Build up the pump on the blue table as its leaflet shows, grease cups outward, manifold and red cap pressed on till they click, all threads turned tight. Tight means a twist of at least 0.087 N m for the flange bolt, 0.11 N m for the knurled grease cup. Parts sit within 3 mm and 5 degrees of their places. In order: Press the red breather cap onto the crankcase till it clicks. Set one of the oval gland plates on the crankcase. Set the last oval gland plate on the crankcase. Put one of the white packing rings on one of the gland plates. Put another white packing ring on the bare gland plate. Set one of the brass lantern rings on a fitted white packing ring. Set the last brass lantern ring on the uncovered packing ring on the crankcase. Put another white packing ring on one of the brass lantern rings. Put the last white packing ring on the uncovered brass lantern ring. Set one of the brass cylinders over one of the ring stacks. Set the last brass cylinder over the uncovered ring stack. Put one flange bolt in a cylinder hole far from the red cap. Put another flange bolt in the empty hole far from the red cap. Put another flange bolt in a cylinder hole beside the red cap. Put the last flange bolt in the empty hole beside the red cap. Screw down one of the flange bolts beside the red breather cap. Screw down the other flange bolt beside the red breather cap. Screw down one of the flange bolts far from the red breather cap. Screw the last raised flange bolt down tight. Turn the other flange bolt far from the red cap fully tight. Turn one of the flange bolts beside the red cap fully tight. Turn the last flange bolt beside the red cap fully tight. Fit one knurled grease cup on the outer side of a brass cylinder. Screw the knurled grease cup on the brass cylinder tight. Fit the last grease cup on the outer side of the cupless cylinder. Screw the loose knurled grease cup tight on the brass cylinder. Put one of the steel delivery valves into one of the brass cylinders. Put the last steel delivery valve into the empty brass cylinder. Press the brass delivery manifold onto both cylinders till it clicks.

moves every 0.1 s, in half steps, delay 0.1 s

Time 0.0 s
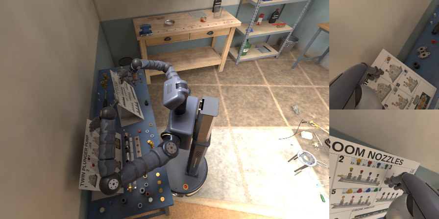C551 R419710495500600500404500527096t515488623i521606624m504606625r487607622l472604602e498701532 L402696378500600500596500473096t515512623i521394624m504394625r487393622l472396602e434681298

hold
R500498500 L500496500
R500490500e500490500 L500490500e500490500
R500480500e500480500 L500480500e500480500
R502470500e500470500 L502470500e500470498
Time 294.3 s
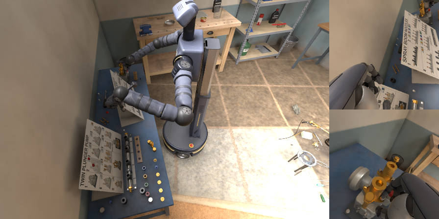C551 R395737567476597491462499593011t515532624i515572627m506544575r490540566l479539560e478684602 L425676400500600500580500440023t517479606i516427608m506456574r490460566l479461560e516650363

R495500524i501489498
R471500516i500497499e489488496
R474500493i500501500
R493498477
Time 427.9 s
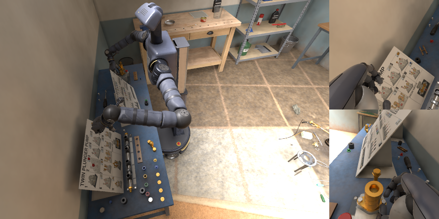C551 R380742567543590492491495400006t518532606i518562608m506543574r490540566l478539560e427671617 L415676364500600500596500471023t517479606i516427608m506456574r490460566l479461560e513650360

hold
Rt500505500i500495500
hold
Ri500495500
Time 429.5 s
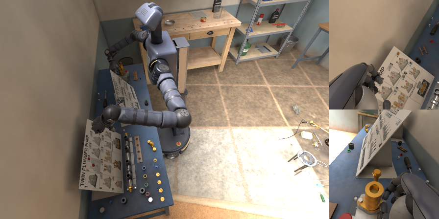C551 R380741567543590492492495400000t517536606i519556609m506544567r491540559l479539554e427671617 L415676364500600500596500471023t517479606i516427608m506456574r490460566l479461560e513650360

R500504500500508500500t504524483i506477481m500500497l500501498
R500506502500524500500
R500506502500536500500m500501498r499501499l500501499
R500506502500540500500
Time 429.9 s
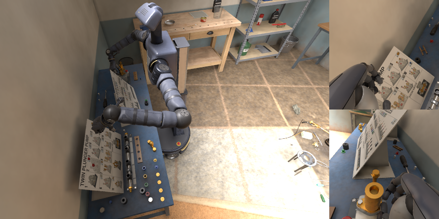C551 R380741567542590486477495403000t517535606i518556609m506544563r490541557l479541552e431669620 L416676364500600500596500471023t517479606i516427608m506456574r490460566l479461560e513650360

R500506502500534500500
R500506502500526500500r500502499l500501499
R498506502500516500500
R498508502500508500500
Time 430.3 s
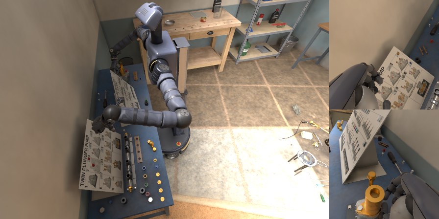C551 R380741567538590479460495409000t515536606i518556609m506545563r490543556l478542551e435666623 L416676364500600500596500471023t517479606i516427608m506456574r490460566l479461560e513650360

hold
hold
R498506500500498500500t503513493i503486491
R496504501500494500500t500499500i500499500
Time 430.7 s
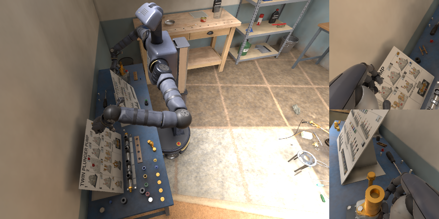C551 R380741567538590479460495409000t516536606i518556609m506545563r490543556l478542551e435666623 L416676364500600500596500471023t517479606i516427608m506456574r490460566l479461560e513650360

R496504501500492500500t500498500i500501500
R498502500500492500500t500497500i500503500
R500502500500490500500t499496500i499505500
R502500500500486500500
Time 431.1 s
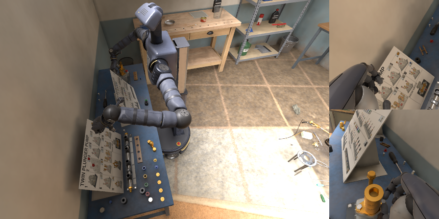C551 R380742567540590481466495406004t516533606i518559609m506545563r490543556l478542551e434667622 L415676364500600500596500471023t517479606i516427608m506456574r490460566l479461560e513650360

R502498498500478500500t500499500i499504500m500500502r500499501l500499501
R500496498500470500500t501501500i500502499m500499504r500498504l500499503
R500498498500466500500m500499507r500499503
R500498498500460500500t501501500i500500499m500499507r500498507l501498505
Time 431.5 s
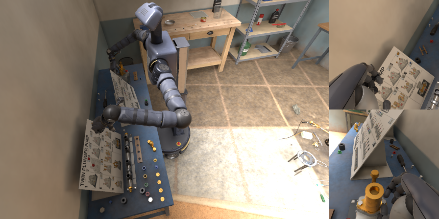C551 R380741567542590489485495401005t516532606i518562608m506544567r490542559l478541553e429671619 L415676364500600500596500471023t517479606i516427608m506456574r490460566l479461560e513650360

R499500496500450500500i500499500m500500506r500499505l500499503e456518466
R499500496500442500500t501500501i500499500m500500502r500500504l500500503
R499498496502440500500m500500502r500500502l500500503
R502500498502442500500t501500500m500500502r500500502l501500502
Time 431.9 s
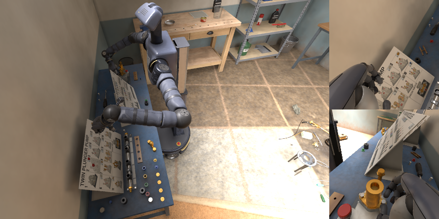C551 R380741568543590507525495403005t517533607i518561608m506543572r490541564l478540557e420675611 L415676364500600500596500471023t517479606i516427608m506456574r490460566l479461560e513650360

R502500498502448500500
R502500498500454498500r500500501l501500501
R502498500500464498500
R502498500500472500500
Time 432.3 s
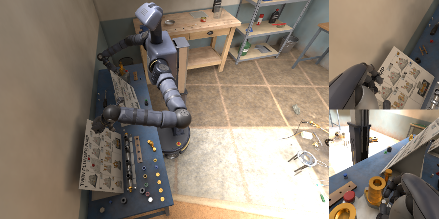C551 R380741568539590520555495417005t518533606i518561608m506543574r490541566l479540559e413677604 L415676364500600500596500471023t517479606i516427608m506456574r490460566l479461560e513650360

R502502500502478500500l500499501
R502506498500486500500
R500504500500494500500
R500502500
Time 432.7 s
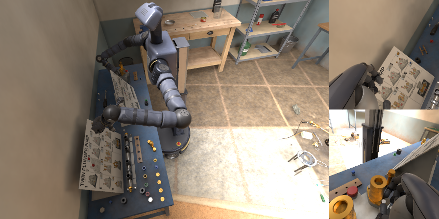C551 R380742568537590525564495424004t518533606i518561608m506543574r490541566l479539560e412678602 L415676364500600500596500471023t517479606i516427608m506456574r490460566l479461560e513650360

hold
hold
Rt500504501i501495500
Rt500505500
Rt500504500i501495500
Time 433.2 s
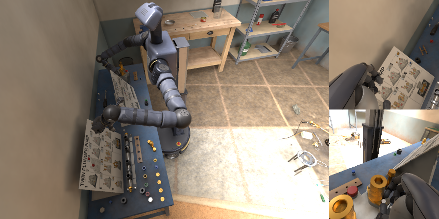C551 R380742568537590525564495424001t518535607i519558608m506543574r490541566l479539560e412678602 L415676364500600500596500471023t517479606i516427608m506456574r490460566l479461560e513650360

Rt500498500i501494500
Rt500498499i500499499
Rt501508495i502491494m500500499r500500499l500501499
Rt502518489i503484487m500500497r500500497l501500497
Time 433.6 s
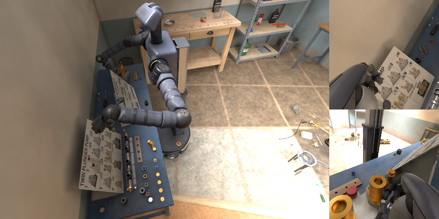C551 R380742567537590525564495424000t518535606i519556608m506543574r490541566l479539560e411678602 L415676364500600500596500471023t517479606i516427608m506456574r490460566l479461560e513650360

Rt503524484i504479482
Rm500500497r500500497l501500497
Rt503524484i504477482m500500497r500500497l501500497
Ri505477482m500500497
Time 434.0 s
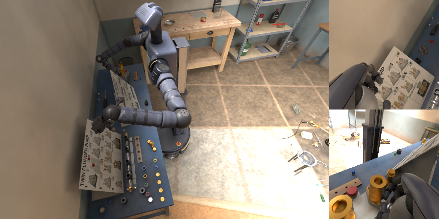C551 R380741568537590525564495424000t518536606i519556608m506543570r490540562l479539556e411678602 L415676364500600500596500471023t517479606i516427608m506456574r490460566l479461560e513650360

Rm500500497r500500497l500500498
hold
R500502502500502500500t504524483m500500497r500501497l500500498
R500504502500516500500
R500506502500530500500
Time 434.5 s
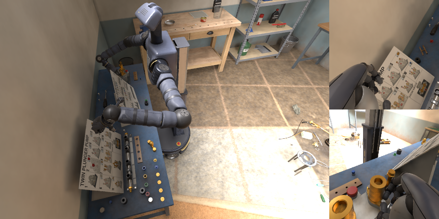C551 R380741568537590525563495423000t517536606i519556609m506543566r491541558l479539553e412678603 L415676364500600500596500471023t517479606i516427608m506456574r490460566l479461560e513650360

R501506504500538500500i506476481m500501498r499501498l500501499e519492523
R501506504500540500500
R498506502500540500500
R498506502500540500500
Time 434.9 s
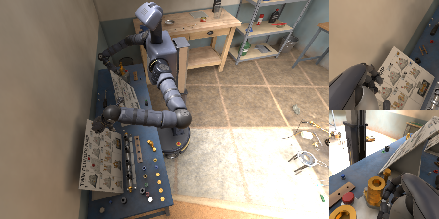C551 R380741567542590514540495408000t517536606i519556609m506544564r490542556l479540552e417676608 L416676364500600500596500471023t517479606i516427608m506456574r490460566l479461560e513650360

R496506503500540500500m500501499r500502499l500501499
R496506503500536500500
R496506503500532500500
R494506501500528500500
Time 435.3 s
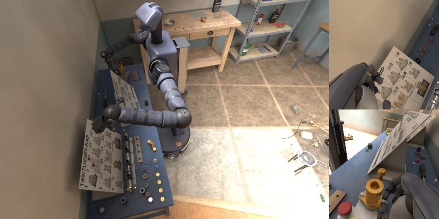C551 R380741567544590502515496401000t517536606i519556609m506545563r490543556l478541551e422675613 L416676364500600500596500471023t517479606i516427608m506456574r490460566l479461560e513650360

R494506501500522500500
R494506501500518500500
R495506503500518500500
R495506503500518500500
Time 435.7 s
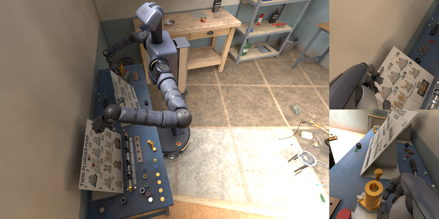C551 R380741567544590496499496400000t517536607i519556609m506545563r490543556l478541551e425673615 L416676364500600500596500471023t517479606i516427608m506456574r490460566l479461560e513650360

R495506503500518500500
R495506503500516500500
R495506503500516500500
R495506503500516500500
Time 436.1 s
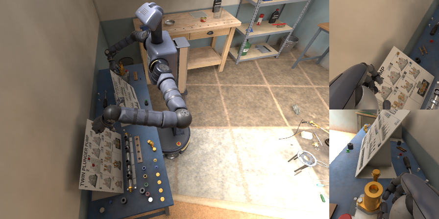C551 R380741567543590491488495401000t517536607i519556609m506545563r490543556l478541551e428672618 L416676364500600500596500471023t517479606i516427608m506456574r490460566l479461560e514650360

R496506503500518500500
R496506503500518500500
R496506503500516500500
R496506503500516500500
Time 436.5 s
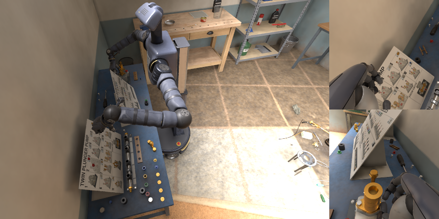C551 R380741567542590485476495403000t518536607i519556609m506545563r490543556l478541551e431670620 L416676364500600500596500471023t517479606i516427608m506456574r490460566l479461560e514650360

R496506503500518500500
R496506503500518500500
R496506503500518500500
R496506503502516500500
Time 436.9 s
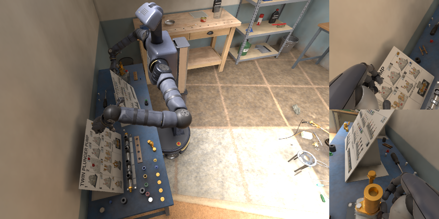C551 R380741567540590480465495406000t518536607i519556609m506545563r490543556l478541551e434668622 L416676364500600500596500471023t517479606i516427608m506456574r490460566l479461560e513650360

R496506503502512500500
R496506503500508500500
hold
hold
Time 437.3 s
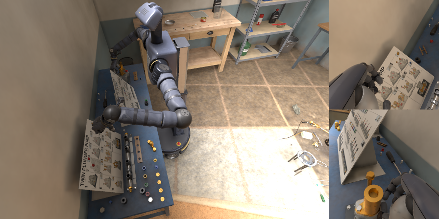C551 R380741567538590478459495409000t518536607i519556609m506545563r490543556l478541551e435667623 L416676364500600500596500471023t517479606i516427608m506456574r490460566l479461560e513650360

R498504500500498500500t502519488i504481486l500501500
R500502500500494500500t501507497i502493496l500501500
R502502500500492500500t500499500i500501500l500499500
R502502500500490500500t499497500i499502500l500499500
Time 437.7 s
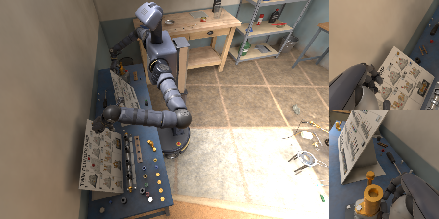C551 R379741567539590479462495408000t518536607i520556609m506545563r490543555l478542551e435667622 L415676364500600500596500471023t517479606i516427608m506456574r490460566l479461560e514650360

R502500500500490500500t500496500i499504500
R502500498500486500500t500495500i499505500e486502493
R502498498500478500500i499505499m500499505r500498504l501500501
R502498498500474500500t500497500m500498507l501499505
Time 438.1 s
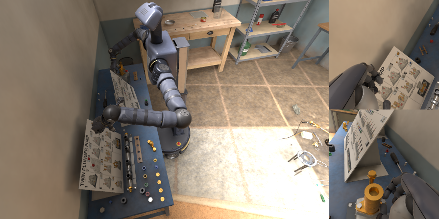C551 R380741567540590483471495405006t517531606i518560609m506545563r490543556l478541551e432668621 L415676364500600500596500471023t517479606i516427608m506456574r490460566l479461560e513650360

R500498500502482500500i500501499m500498507r500498507l501499504
R500498500t500501500m500500506r500499504l501498504
R500500500500498500500t500502500m500500505l501499504
Rm500500502r500500502l500500504
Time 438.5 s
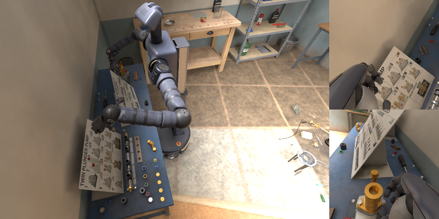C551 R380741568542590488481496402007t518530606i518562608m506543571r490541562l479539556e430670619 L415676364500600500596500471023t517479606i516427608m506456574r490460566l479461560e513650360

Rm500500502r500500502
R500500500500498500500t500501500r500500502
R500500498500484500500r500500502
R502500498500468500500
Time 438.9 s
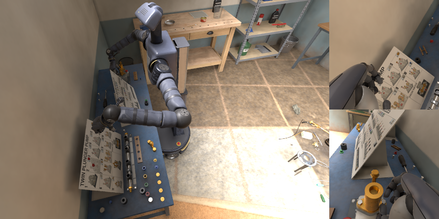C551 R380741568542590489483495402006t518532606i518562608m507543574r490541565l478539559e429671618 L415676364500600500596500471023t517479606i516427608m506456574r490460566l479461560e513650360

R500500498500452500500r500499501
R500500498500440500500
R501498496502438500500
R501498496502440500500
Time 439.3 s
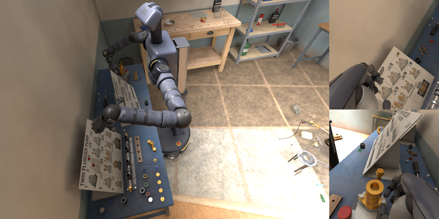C551 R380741568543590504520495402006t518532606i518562608m507543574r490540566l478539559e420675611 L415676364500600500596500471023t517479606i516427608m506456574r490460566l479461560e514650360

R502498498500446500500
R502500498500454498500
R502500500502464500500
R502500498502470500500e480498484
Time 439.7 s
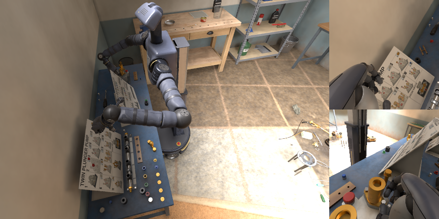C551 R380741568539590520554495416005t518532606i518562608m507543574r490540566l478539559e413678604 L415676364500600500596500471023t517479606i516427608m506456574r490460566l479461560e514650360

R502502500500478500500
R500504500500486500500
R502504500
Ri500499500
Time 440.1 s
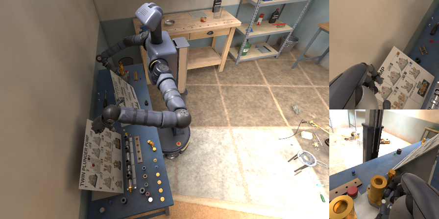C551 R380741568536590526565496424005t518532606i518562608m507543574r490540566l478539559e411677602 L415676364500600500596500471023t517479606i516427608m506456574r490460566l479461560e513650360

hold
hold
Rt500504500i501495500
hold
Rt500504500i501495500
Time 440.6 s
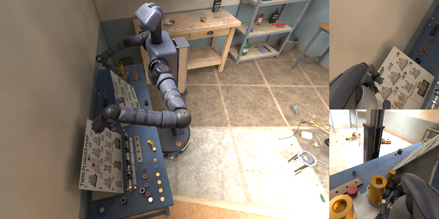C551 R380742568536590526565495424002t518534606i518559608m507543574r490540566l478539559e411678602 L415676364500600500596500471023t517479606i516427608m506456574r490460566l479461560e513650360

Rt500498500i500495500
Ri500495500
Rt500502498i500497498
Rt502514493i503489492m500500497r500501498l501500498
